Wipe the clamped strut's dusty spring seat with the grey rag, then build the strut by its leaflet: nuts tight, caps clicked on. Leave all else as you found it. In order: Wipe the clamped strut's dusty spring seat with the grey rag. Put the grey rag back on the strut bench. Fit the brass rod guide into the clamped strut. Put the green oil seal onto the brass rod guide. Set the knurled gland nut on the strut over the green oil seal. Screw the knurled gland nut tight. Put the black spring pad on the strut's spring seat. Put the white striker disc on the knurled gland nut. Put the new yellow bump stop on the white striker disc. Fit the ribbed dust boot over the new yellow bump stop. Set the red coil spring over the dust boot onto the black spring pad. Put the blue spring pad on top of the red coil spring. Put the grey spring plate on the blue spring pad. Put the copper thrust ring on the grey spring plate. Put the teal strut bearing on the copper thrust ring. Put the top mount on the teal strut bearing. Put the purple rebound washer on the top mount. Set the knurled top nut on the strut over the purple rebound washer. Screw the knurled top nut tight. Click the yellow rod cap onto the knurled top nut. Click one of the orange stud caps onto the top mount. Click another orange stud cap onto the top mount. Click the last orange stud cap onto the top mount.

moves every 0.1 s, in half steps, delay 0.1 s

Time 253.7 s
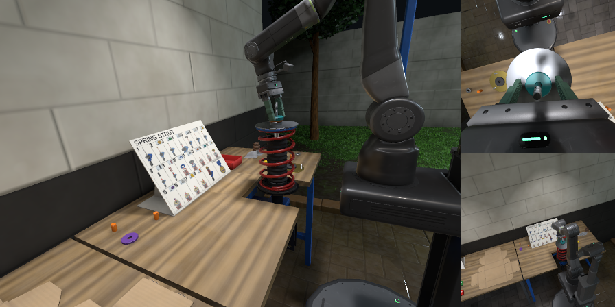C517 R541532450521597484439500421070e591424414

R508446497500500500497
R520436488
R537440481500498500500
R544452484500496498500
R546472498500494498500
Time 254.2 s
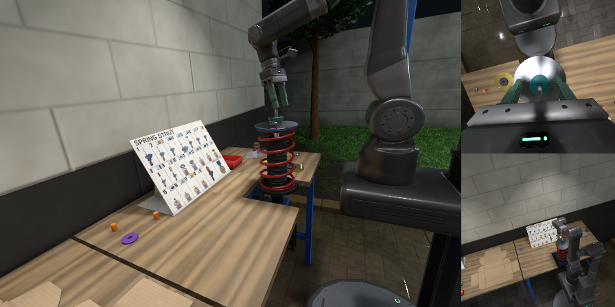C517 R545520448520597484440500420067e601422409

R552498527500492500500
R559520556500490500500
R559538579500488500500
R553548592500488500500
R550556595502488500500
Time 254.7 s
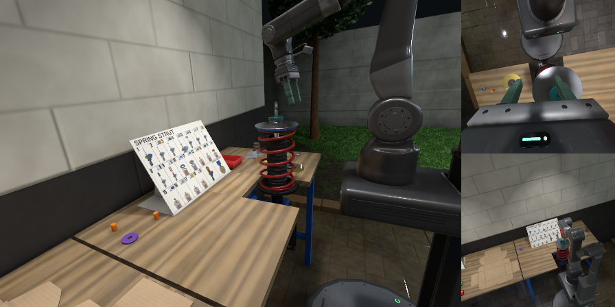C517 R561522460521597486447499415067e603422411

R546562595502486500500
R541568592502486502500
R535574589502486502500
R525584583502486500500
R516594574502486500500
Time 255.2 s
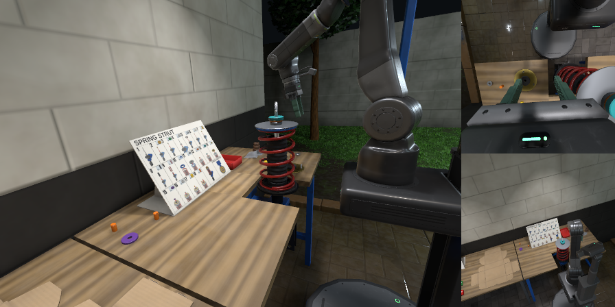C517 R573540485522597489458499409067e591426430

R506602566502486500500
R496608556502484500500
R488612545502484500500
R482612536502486500500
R478604526502488500500
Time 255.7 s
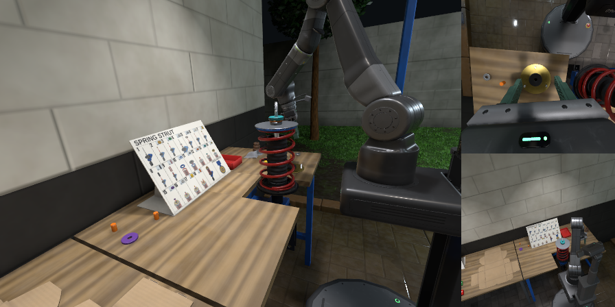C517 R573565500524597492470499405067e579437450

R477592518502490500500
R481570510502492500500
R487548504500494500500
R494522501
R498506498
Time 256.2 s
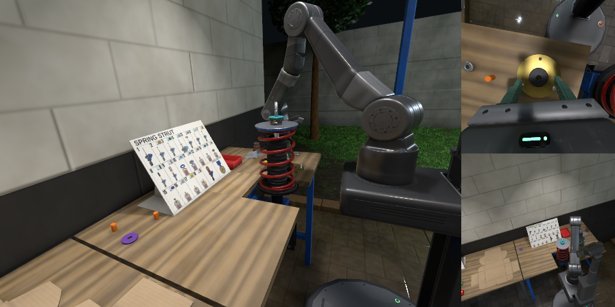C517 R568588505526596494478499402067e566452464

hold
hold
hold
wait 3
R502496498
hold
